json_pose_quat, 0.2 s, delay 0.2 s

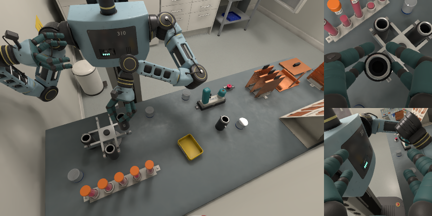R 225 -175 1187, -18 97 -16, 95 13 -29, 85, tips 19 -51 131, 19 51 131, -19 51 131, -19 -51 131. L 419 -32 988, 57 -33 -76, -51 -86 -1, 15, tips 19 19 128, 19 -12 126, -19 -28 131, -19 29 131. Base. Camera 770 40 1541, -54 16 -82, 23 97 4
{"right": {"position": [0.225, -0.175, 1.187], "rotation": [0.556, -0.566, -0.508, -0.336], "gripper": 0.085, "thumb": [0.019, -0.051, 0.131], "index": [0.019, 0.051, 0.131], "middle": [-0.019, 0.051, 0.131], "ring": [-0.019, -0.051, 0.131]}, "left": {"position": [0.419, -0.032, 0.988], "rotation": [0.090, 0.903, -0.249, 0.337], "gripper": 0.015, "thumb": [0.019, 0.019, 0.128], "index": [0.019, -0.012, 0.126], "middle": [-0.019, -0.028, 0.131], "ring": [-0.019, 0.029, 0.131]}, "base": [0.000, 0.000, 0.000]}

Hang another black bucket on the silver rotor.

{"right": {"rotation": [0.555, -0.566, -0.508, -0.336], "index": [0.019, 0.050, 0.131], "middle": [-0.019, 0.050, 0.131], "ring": [-0.019, -0.050, 0.131]}, "left": {"position": [0.419, -0.030, 0.944], "rotation": [0.091, 0.903, -0.248, 0.338], "thumb": [0.019, 0.018, 0.128], "middle": [-0.019, -0.010, 0.125], "ring": [-0.019, 0.010, 0.126]}}
